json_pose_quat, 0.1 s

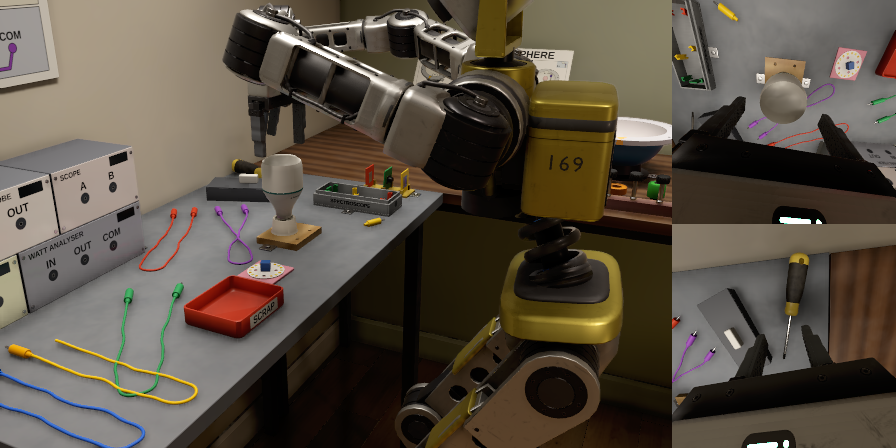R 600 -397 121, 20 -3 -98, -1 -100 3, 48. L 428 -93 185, 0 0 -100, 25 97 0, 102. Base. Camera -73 1011 496, 31 -88 -36, -94 -33 -1
{"right": {"position": [0.600, -0.397, 0.121], "rotation": [0.015, 0.995, -0.002, 0.101], "gripper": 0.048}, "left": {"position": [0.428, -0.093, 0.185], "rotation": [0.001, -0.128, -0.992, -0.002], "gripper": 0.102}, "base": [0.000, 0.000, 0.000]}

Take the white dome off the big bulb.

{"right": {"position": [0.615, -0.409, 0.107], "rotation": [0.015, 0.990, -0.085, 0.109]}, "left": {"position": [0.429, -0.093, 0.185]}}
